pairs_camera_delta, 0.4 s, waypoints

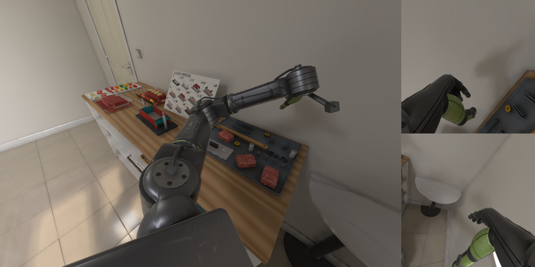R 339 270 -136, 0 80 60, 94 -20 26, 96, tips 15 -12 123, 21 106 124, 4 106 125, -13 107 122, -28 104 102. L 353 -124 554, 1 35 94, -72 65 -23, 14, tips 15 -27 124, 15 -67 125, 6 -43 74, -10 -40 66, -22 -39 60. Base. Head 71 37. Camera 498, 0 -80 -61

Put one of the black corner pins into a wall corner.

R: position x=+0 y=+0 z=+0 thumb thumb_x=+0 thumb_y=+0 thumb_z=+0 | L: position x=-10 y=+49 z=-2 rotation rx=-5.5 ry=-3.4 rz=+0.5 grip=-1 thumb thumb_x=+1 thumb_y=+1 thumb_z=+1 index index_x=+0 index_y=+0 index_z=+0 middle middle_x=+0 middle_y=-1 middle_z=+0 ring ring_x=+0 ring_y=+0 ring_z=+0 little little_x=+0 little_y=+0 little_z=+0 | base forward=+0 left=+0 turn_left=+0.0
